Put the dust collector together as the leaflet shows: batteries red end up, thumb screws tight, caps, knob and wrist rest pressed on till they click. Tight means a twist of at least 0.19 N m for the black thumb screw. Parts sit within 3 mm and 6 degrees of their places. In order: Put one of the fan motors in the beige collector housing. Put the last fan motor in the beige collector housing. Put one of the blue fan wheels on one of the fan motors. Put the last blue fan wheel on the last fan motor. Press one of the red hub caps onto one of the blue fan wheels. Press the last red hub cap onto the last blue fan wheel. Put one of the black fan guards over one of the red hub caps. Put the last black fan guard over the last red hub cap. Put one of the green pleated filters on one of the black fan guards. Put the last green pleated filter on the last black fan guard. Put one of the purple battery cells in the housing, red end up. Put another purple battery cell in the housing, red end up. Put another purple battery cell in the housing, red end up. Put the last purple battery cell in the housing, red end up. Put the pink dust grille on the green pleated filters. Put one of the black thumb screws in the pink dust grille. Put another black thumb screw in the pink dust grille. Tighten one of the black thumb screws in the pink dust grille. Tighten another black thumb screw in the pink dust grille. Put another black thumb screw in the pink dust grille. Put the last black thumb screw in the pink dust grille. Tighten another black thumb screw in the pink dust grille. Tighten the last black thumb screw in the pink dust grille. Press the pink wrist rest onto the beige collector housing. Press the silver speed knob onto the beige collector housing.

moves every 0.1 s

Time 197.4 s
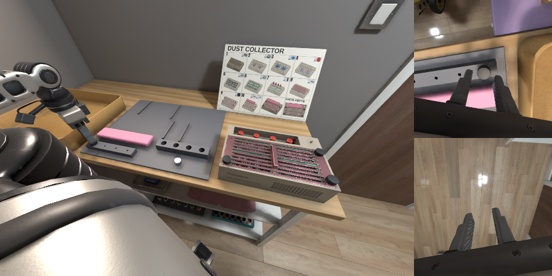C543 R648534229501600500496500600031e612511175 L393587341501600500419500559035e381531270 E537544

L499505501500500501500
hold
hold
L501505500
L501510500
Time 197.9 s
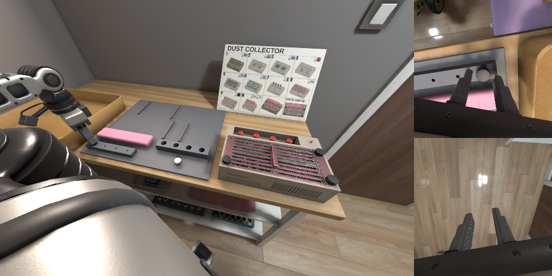C543 R648534229501600500496500600031e612511175 L394589342500600500419500559035e381531270 E537544

L501511500
L500509500500500500494
L500505500
L500502500
hold
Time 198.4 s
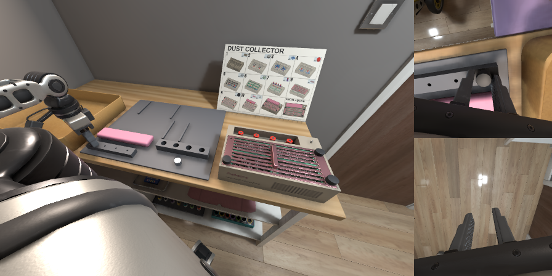C543 R648534229501600500496500600031e612511175 L394592342500600500419500559029e381531271 E537544

L500500500500500500484
hold
R498501501500499500500 L500498500
R491504508500495500500 L500487500
R482509517500490500500 L502477500500499500500
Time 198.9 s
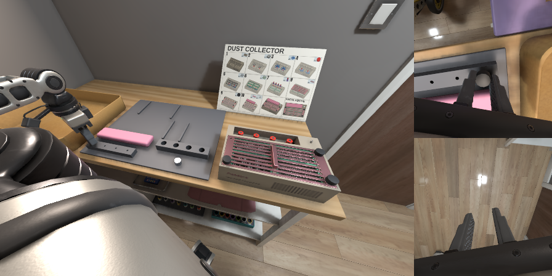C543 R645536231501600500491500600031e612512175 L394588342500600500419500559023e381531271 E537544

R472515527500484500500e501499504 L511475499500496500500e500500501
R463519535500479501500e502497509 L523480499500493500500
R458520539500476501500e503496513 L538487499500488500500
R457522540500475501500e504496518 L551492498500483500500
R457522540501475500500e504495522 L558495497500480499500
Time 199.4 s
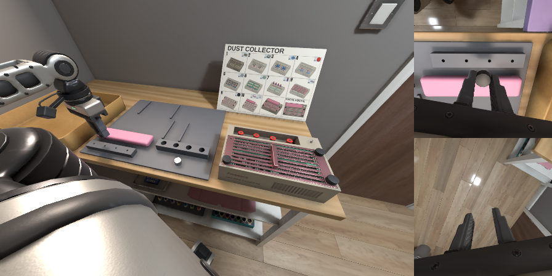C543 R625546250501600499452501588031e614510180 L412580341499600501409499541023e382530274 E537544

R457522541501476500500e504494527 L560495497500480499500
R457522541500476501500e504494533 L561495497500479499500
R457522541500475501503e503495537 L561495497500479499500
R457522541500475501500e501496540 L561495497499479499500
R456521541501475500500e498496544 L560495497499480499500
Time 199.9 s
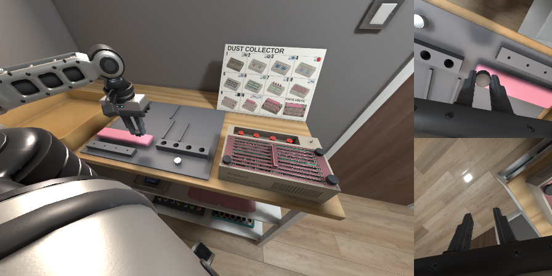C543 R603557271500600499419501559034e615507198 L444577339500600500400500504023e386530293 E537544

R457522541501475500500e496498546 L560495498500480499500
R457521541501475501500e493501549 L561495498500479499500
R458521540500476501500e489503551 L561495497500479500500
R460520538500477500500e487505547 L560495497500479500500
R468516531501481500500e487506539 L560494498500479499500
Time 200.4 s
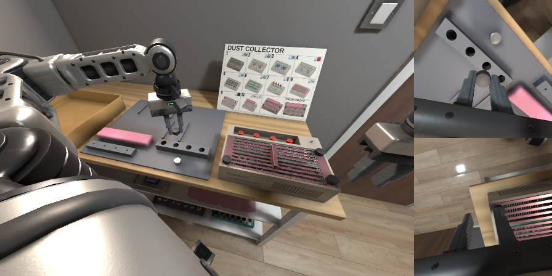C543 R581568291500600499402500519034e610507224 L476575337499600500405499468023e404528320 E537544

R477511522501487500500e490505526 L561494498500479499500
R488506511501493500500e495503513 L561495497500479499500
R496502504e499501503 L560495497501479499500
Re500500500 L558495497501480499500
R501500500 L554495497500482500500
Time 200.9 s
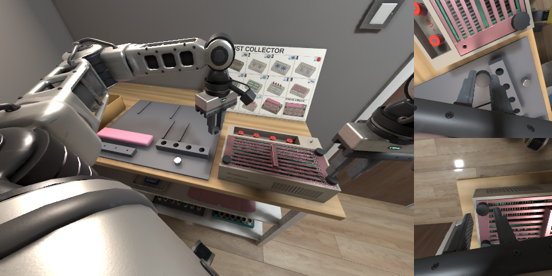C543 R576571296500600500400500510034e608509231 L508572336500600500424500435023e433526337 E537544

L542496498500486500500
L529497499500490499500
L514499500
L504500500500498499500
hold
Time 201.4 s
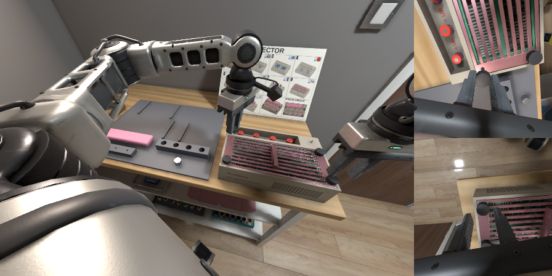C543 R576571296500600500400500510034e608509231 L518571335500600500432500426023e447525340 E537544

hold
R500503500500492500500 L500504501500489501500
R500506500500484500500 L500507501500478501500
R500509501500478501500 L500507500500476500500
R500509501500477501500 L500506500500480500500
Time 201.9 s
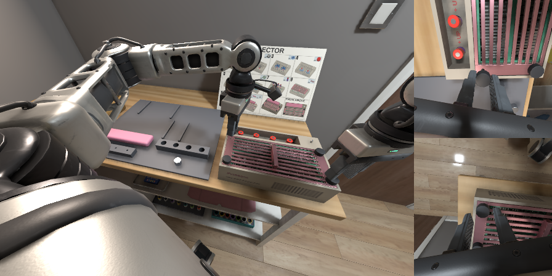C543 R576573296500600500401500485034e608511231 L518573335500600500455500411023e447526340 E537544

R500509500500483500500 L500507500500488500500
R500510500500492500500 L500509500
R500510500 L500511500
R500510500 L500512500
R500506500
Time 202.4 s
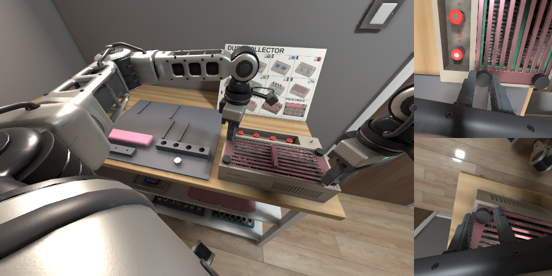C543 R576578296499600500403499474034e609514232 L518578336499600500462499408023e447528340 E537544

hold
R500500500 L501500500
hold
R500500500500503500483 L501500500500504499500
R500500500500522500500e499494499 L501500500500523499500e499497501
R500500500500544500500 L501500500500544500500
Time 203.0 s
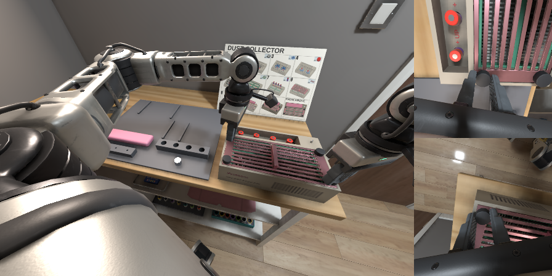C543 R576578296500600500401500487023e609513232 L518579336500600500450500414023e447528340 E537544

R500500500500555500500 L501500500500555500500
R500500500500556500492 L501500500500557499500
R500500500500556500500e497492501 L501500500500557499500
R500500500500557500500 L501500500500557500500e500498500
R500500500500557500500 L501500500500557500500
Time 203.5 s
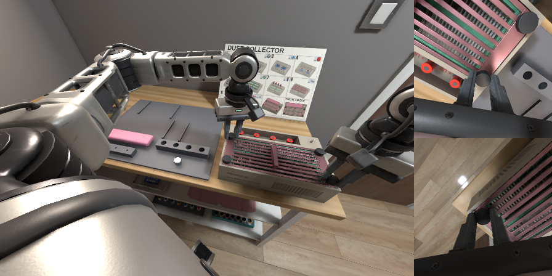C543 R576578296500600500437500578023e608510232 L518579336500600500400500498023e447528340 E537544

R500500500500556500500 L501500500500557500500
R500500500499556500500 L500500500500557500500
R500500500500557500500 L500500500500557500500
R500500500500557500500e495490502 L500500500500557500500e500498500
R500500500499557500500 L500500500500556500500
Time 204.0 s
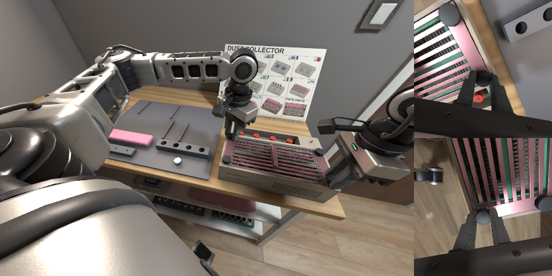C543 R576579296500600500534500594023e606506233 L518579336500600500447500585023e446529340 E537544

R500500500500557500500 L500500500500556500500
R500500500500556500500 L500500500500557500500
R500500500499556500500 L500500500500557500500
R500500500500557500500e494489502 L500500500500557500500e501498500
R500500500500557500500 L500500500500557500500
